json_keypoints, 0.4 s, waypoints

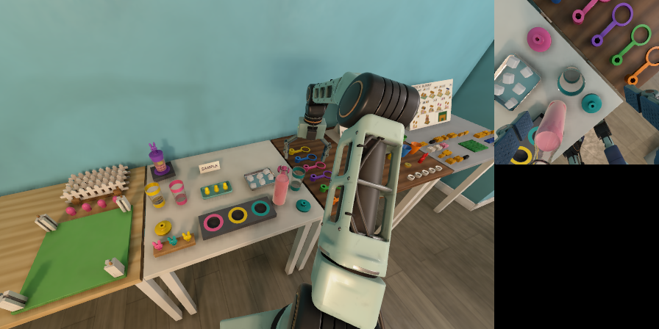R 600 -219 202, -2 -2 -100, -32 -95 2, 138. Base. Camera 3 122 740, 74 -12 -66, -16 -99 0
{"arm": {"points": [602.4, -217.3, 322.0, 625.6, -144.7, 200.2, 575.2, -294.3, 203.8]}, "base": [0.0, 0.0, 0.000]}

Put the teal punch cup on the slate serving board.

{"arm": {"points": [611.4, -215.4, 318.0, 639.1, -141.7, 197.8, 583.9, -289.7, 198.2]}, "base": [0.0, 0.2, 0.000]}
